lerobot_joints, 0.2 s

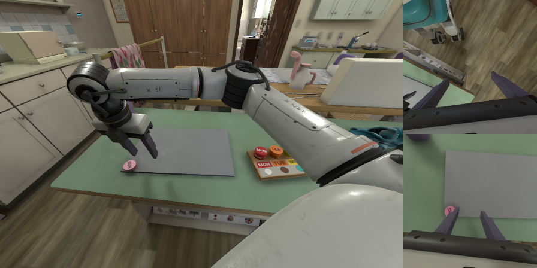R joints 97 11 -88 82 -94 99 111, 508 -41 1020, 15 -14 -98, -65 -76 1, 65. L joints 130 55 -97 105 120 -109 53, 380 269 1180, 0 0 -100, 0 100 0, 128. Torso joints 384. Head -32 40. Camera 142 -45 1363, 65 -40 -64, -52 -85 0
{"right_j1.pos": 97.2, "right_j2.pos": 11.1, "right_j3.pos": -88.1, "right_j4.pos": 82.3, "right_j5.pos": -94.5, "right_j6.pos": 99.2, "right_j7.pos": 110.6, "right_grip.pos": 51, "left_j1.pos": 130.2, "left_j2.pos": 55.1, "left_j3.pos": -96.9, "left_j4.pos": 104.8, "left_j5.pos": 119.7, "left_j6.pos": -109.0, "left_j7.pos": 53.4, "left_grip.pos": 100, "t1.pos": 384.5, "pan.pos": -31.5, "tilt.pos": 40.0}

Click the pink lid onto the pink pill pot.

{"right_j1.pos": 96.4, "right_j2.pos": 2.7, "right_j3.pos": -89.0, "right_j4.pos": 71.3, "right_j5.pos": -96.4, "right_j6.pos": 97.0, "right_j7.pos": 106.6, "right_grip.pos": 51, "left_j1.pos": 130.2, "left_j2.pos": 55.1, "left_j3.pos": -96.9, "left_j4.pos": 104.8, "left_j5.pos": 119.7, "left_j6.pos": -109.0, "left_j7.pos": 53.4, "left_grip.pos": 100, "t1.pos": 384.5, "pan.pos": -31.4, "tilt.pos": 40.1}
